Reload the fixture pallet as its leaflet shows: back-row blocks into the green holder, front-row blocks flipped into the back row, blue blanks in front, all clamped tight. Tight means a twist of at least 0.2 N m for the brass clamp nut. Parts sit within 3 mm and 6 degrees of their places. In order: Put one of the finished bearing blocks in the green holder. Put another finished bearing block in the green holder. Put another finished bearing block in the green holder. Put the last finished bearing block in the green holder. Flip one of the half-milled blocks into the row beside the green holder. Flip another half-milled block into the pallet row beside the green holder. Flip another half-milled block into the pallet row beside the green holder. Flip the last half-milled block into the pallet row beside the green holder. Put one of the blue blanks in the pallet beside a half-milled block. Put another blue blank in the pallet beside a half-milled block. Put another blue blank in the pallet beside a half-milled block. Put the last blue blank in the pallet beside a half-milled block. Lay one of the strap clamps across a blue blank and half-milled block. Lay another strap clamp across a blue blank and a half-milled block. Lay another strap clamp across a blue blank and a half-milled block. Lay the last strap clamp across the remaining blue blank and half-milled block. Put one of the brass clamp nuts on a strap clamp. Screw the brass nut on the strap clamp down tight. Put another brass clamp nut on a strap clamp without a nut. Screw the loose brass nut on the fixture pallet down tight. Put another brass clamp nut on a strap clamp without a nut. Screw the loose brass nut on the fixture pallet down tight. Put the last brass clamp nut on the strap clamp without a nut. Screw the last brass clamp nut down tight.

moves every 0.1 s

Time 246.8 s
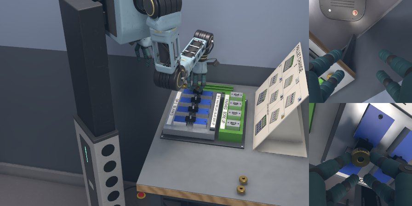C533 R544719611486599497527500404022t518481631i519519631m481512629r481490628e514668546 L492705650500600500441500581052t519534631i519466631m481466631r481534631e419653671

R500500506500551499500
hold
Rt500505499i499491497
R499499499500503500500
R499499499500501500500
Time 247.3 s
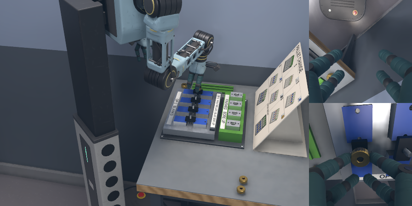C533 R543719614487599504472500404022t518481631i519519631m481512629r481490628e507668548 L492705650500600500441500581052t519534631i519466631m481466631r481534631e419653671

hold
hold
R499500498500492500500t500503499i499496499
R498500497500481500500t500499500i500499500
R499499494500462500500t500498500i500502500m500502500r500498500
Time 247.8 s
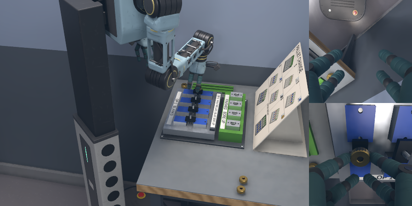C533 R543719613487599502484500401024t518480631i519520631m481512629r481490628e509668548 L492705650500600500441500581052t519534631i519466631m481466631r481534631e419653671

R500499491500445500500t500496500i500504500m500505500r500495500
R502499489500433500500t500494500i500506500m500509501r500490501e538499484
R504500489500427501500t500497500i500505500m500509502r500489502e542497484
R505500489500425501500i500502500m500508502r500491502e542494485
R507500490500425501500r500494502e540492487
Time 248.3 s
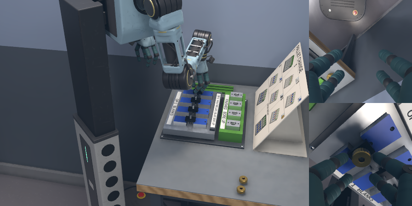C533 R545719610491599490571499430035t518475631i519526631m481522631r481478630e523667543 L492705650500600500441500581052t519534631i519466631m481466631r481534631e419653671

R508500492500425501500r500496501e538491489
R509500494500425501500m500502500e537489490
R510500496500426501500e536488491
R510499498500426500500m500501500e535486492
R510499501500426500500
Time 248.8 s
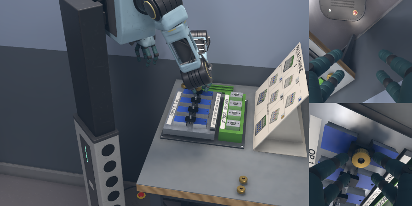C533 R549719608505599487596499528034t518475631i519526631m481525631r481476631e538663540 L492705650500600500441500581052t519534631i519466631m481466631r481534631e419653671

R509500503499425500500
R508500505499425501500
R507500506499425501500
R505499508500426501500
R502499508500426501500
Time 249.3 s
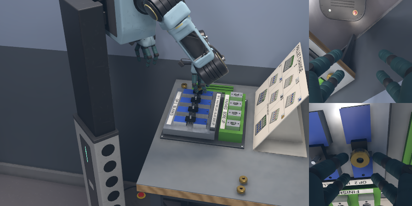C533 R552719612514599497522500598034t518475631i519526631m481525631r481476631e550656538 L492705650500600500441500581052t519534631i519466631m481466631r481534631e419653671

R500499509500426500500
R498500509500425500500
R496500508500425500500e523479498
R493499508500425501500
R492499506500425501500
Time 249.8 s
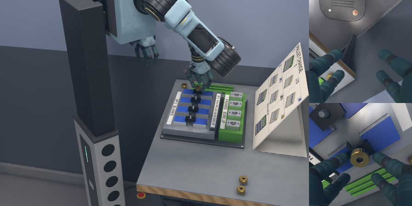C533 R550719616510599510425500566034t518475631i519526631m481525631r481475631e559649537 L492705650500600500441500581052t519534631i519466631m481466631r481534631e419652671

R491499505500425501500
R490500502500425500500
R490500500500426500500
R490499498500425500500
R490499496500425500500
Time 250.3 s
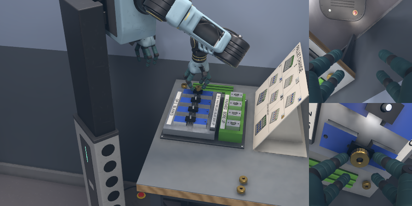C533 R546719616496599513406500467034t518475631i519526631m481525631r481475631e566641539 L492705650500600500441500581052t519534631i519466631m481466631r481534631e419652671

R490499495500425500500
R491499494500429501500
R494499494500449501500
R497499496500471501500
hold
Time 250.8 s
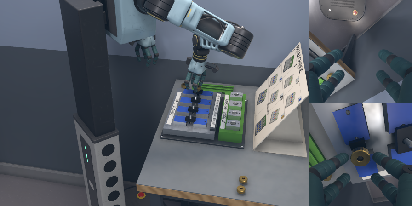C533 R544719615488599506454500411034t518475631i519526631m481525631r481475631e569636542 L492705650500600500441500581052t519534631i519466631m481466631r481534631e419652671

hold
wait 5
R500500498
hold
hold
hold
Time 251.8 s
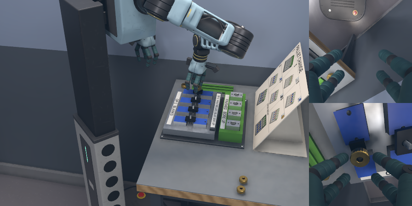C533 R544719614487599506456500410034t518475631i519526631m481525631r481475631e569636542 L492705650500600500441500581052t519534631i519466631m481466631r481534631e419652671

R499500499500501499500t500505500i500495500m500496500r500504500
R499500499500502499500
R499500500500504500500t500505500i500495500m500496500r500504500
R500499500500508500500t501500500i500495500m500496500r500504500
R501499501500515500500i500495500m500496500r500504500
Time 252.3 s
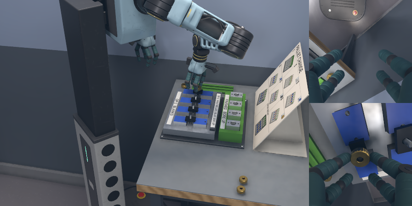C533 R544719614488599507450500413025t519479631i519520631m481520631r481481631e569636542 L492705650500600500441500581052t519534631i519466631m481466631r481534631e419652671

R502500501500525500500i500499500m500496501r500504501
R504500503500541500500t500505499i500496498m500497499r500503499
R506500504501555500500t499508498i500492497m500494498r500506498
R507500503501565500500
R508500502500569500500t500507498i500491497m500495498r500505498
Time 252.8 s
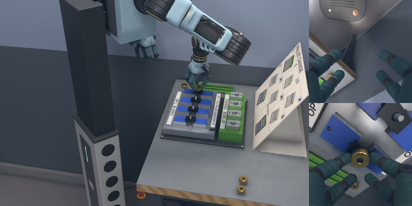C533 R546719616493599512411500454022t518481631i519519631m481514630r481486630e567640539 L492705650500600500441500581052t519534631i519466631m481466631r481534631e419652671

R509499500500571500500
R509499499500571499500e488515496
R509500497500572499500e487515497
R508500495500572499500
R507499493501572499500
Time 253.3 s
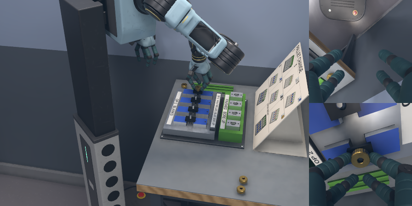C533 R550719616508599511419500559022t519481631i519519631m481511628r481489628e561646537 L492705650500600500441500581052t519534631i519466631m481466631r481534631e419652671

R506499491501572499500
R504500490500572499500
R502500489500572500500
R500500489500571500500
R498500489500571499500
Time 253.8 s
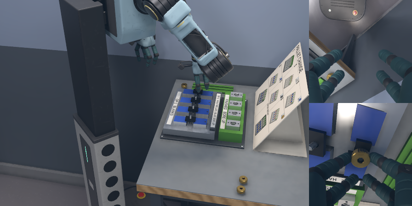C533 R552719612513599499507500600022t519481631i519519631m481511628r481489628e553654537 L492705650500600500441500581052t519534631i519466631m481466631r481534631e419652671

R497500489500571499500e478516505
R495499490500572499500e478515506
R493499491500572499500
R492500492500571500500
R490500494500571500500
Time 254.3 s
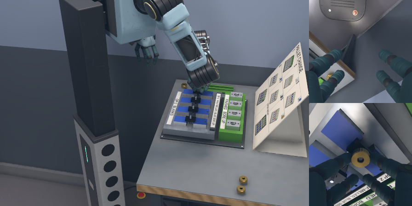C533 R550719609506599488588500547022t519481631i519519631m481511628r481489628e543660538 L492705650500600500441500581052t519534631i519466631m481466631r481534631e419652671

R490500496500571500500
R489500498500571499500
R490500499499568499500
R492500499499549500500
R495500499500528500500
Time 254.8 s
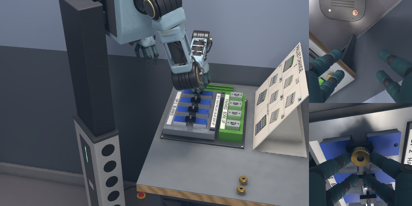C533 R546719608495599487594500465022t518481631i519519631m481511628r481489628e530666541 L492705650500600500441500581052t519534631i519466631m481466631r481534631e419652671

hold
Rt500504499i500493498m500503501r500497501
Ri500492498m500502501r500498501
R500499500t500505499i500491498m500501501r500499501
R500499500t501514495i500479492m500488495r500512495
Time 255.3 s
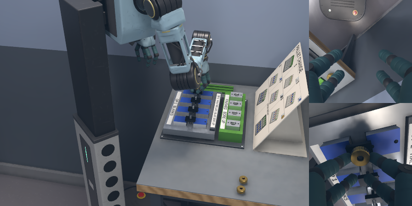C533 R546719608494599488590500456022t518481631i519519631m481512629r481488629e529666541 L492705650500600500441500581052t519534631i519466631m481466631r481534631e419653671

R501499501500501500500t501524489i500464480m500472484r500527484
Rt501533481i500454466m500465472r500535472
R501499502500502500500m500470475r500530475
Rt500533481i500454465m500470475r500531475
R501499501500502499500m500470476
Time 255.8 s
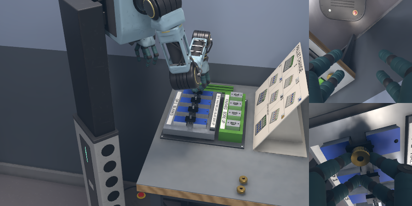C533 R546719608493599487589500454019t518482630i519518631m481505626r481495626e529666542 L492705649500600500441500581052t519534631i519466631m481466631r481534631e419653671

R501499501500502499500
R501499501501503500500
R500499501501506500500e501500500
R500499502501510500500
R499499502500518500500
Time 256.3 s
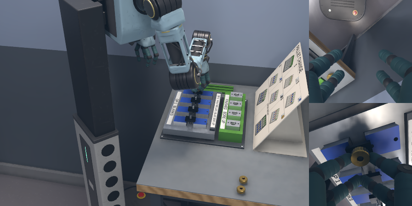C533 R545719608493599488586500449019t518482630i519518631m481505626r481495626e528666542 L492705649500600500441500581052t519534631i519466631m481466631r481534631e419653671

R498499503500527500500
R498499504500535499500
R498499504501539499500
R498499505501541499500
R499499504501542500500
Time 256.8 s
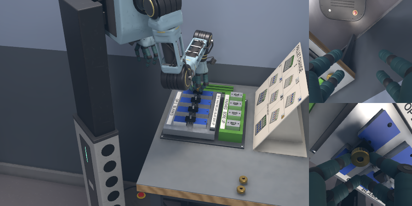C533 R544719610488599493551500414019t517482630i519518631m481505626r481495626e522668543 L492705650500600500441500581052t519534631i519466631m481466631r481534631e419653671

R499499504500542500500e480502507
R500499504500542500500
R500499503500535499500
R500500501500523499500
hold
